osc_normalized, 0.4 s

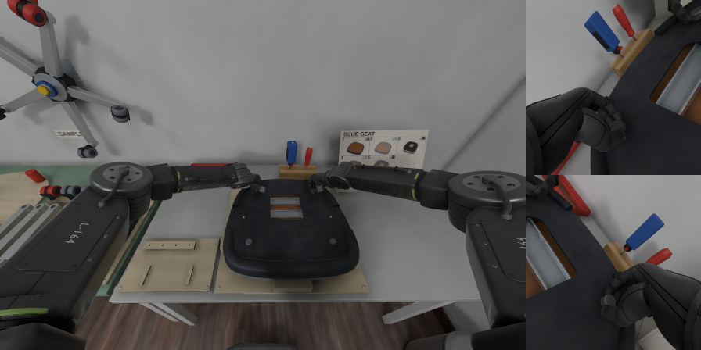R 647 -219 894, 3 1 -100, 95 32 3, 13, tips 13 27 104, 21 53 105, 6 53 105, -8 36 47, -18 36 42. L 645 32 894, 4 -1 -100, -95 31 -4, 13, tips 13 -27 104, 21 -53 104, 5 -54 105, -8 -35 47, -18 -35 43. Base. Head 0 42. Camera 139 -1 1444, 74 0 -67, 0 -100 0

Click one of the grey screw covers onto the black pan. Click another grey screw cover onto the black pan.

[-0.004, -0.016, -0.009, 0.000, 0.000, 0.000, 1.00, 0.008, 0.001, 0.005, 0.000, 0.000, 0.000, 0.000, 0.000, 0.000, 0.000, 0.000, 0.000, 0.000, 0.000, 0.000, -0.001, -0.014, -0.004, 0.000, 0.000, 0.000, 1.00, 0.000, 0.000, 0.000, 0.000, 0.000, 0.000, 0.000, 0.000, 0.000, 0.000, 0.000, 0.000, 0.000, 0.000, 0.000, 0.000, 0.000, 0.000, 0.000, 0.000]
